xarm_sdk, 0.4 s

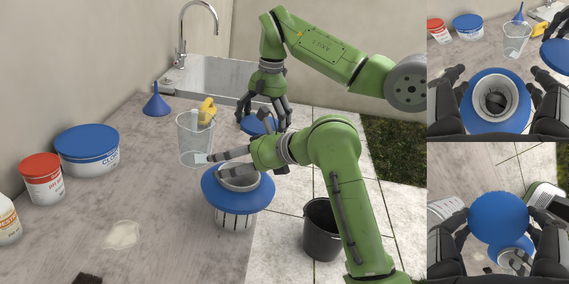R 673 50 190, 0 0 -100, -91 -41 0, 97, tips 19 -55 147, 18 58 147, -18 60 147, -18 -59 147. L 576 195 189, 81 15 -57, 18 -98 0, 116, tips 18 65 146, 18 -66 147, -18 -64 147, -18 64 147. Camera 99 567 608, 71 -45 -54, -51 -86 6
right.set_servo_cartesian([672.9, 49.5, 190.3, 179.8, 0.2, -65.8])
right.set_gripper_position(652)
right.move_thumb(18.6, -55.2, 147.2)
right.move_index(18.4, 57.6, 147.5)
right.move_middle(-18.4, 59.8, 147.4)
right.move_ring(-18.4, -58.7, 147.3)
left.set_servo_cartesian([576.0, 195.1, 189.5, -179.6, -55.0, 9.7])
left.set_gripper_position(779)
left.move_thumb(18.4, 65.5, 146.4)
left.move_index(18.4, -66.2, 147.1)
left.move_middle(-18.4, -64.3, 147.2)
left.move_ring(-18.4, 64.0, 147.3)

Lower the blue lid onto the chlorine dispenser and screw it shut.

right.set_servo_cartesian([673.8, 49.7, 190.0, 179.9, 0.2, -65.8])
right.set_gripper_position(551)
right.move_thumb(17.6, -10.2, 140.1)
right.move_index(21.4, -6.5, 131.5)
right.move_middle(-15.4, -7.2, 132.4)
right.move_ring(-15.4, 8.3, 131.3)
left.set_servo_cartesian([521.2, 187.5, 197.0, -179.9, -60.5, 10.0])
left.set_gripper_position(783)
left.move_thumb(18.4, 65.7, 146.3)
left.move_index(18.4, -66.4, 147.0)
left.move_middle(-18.4, -65.9, 146.7)
left.move_ring(-18.4, 65.4, 146.8)
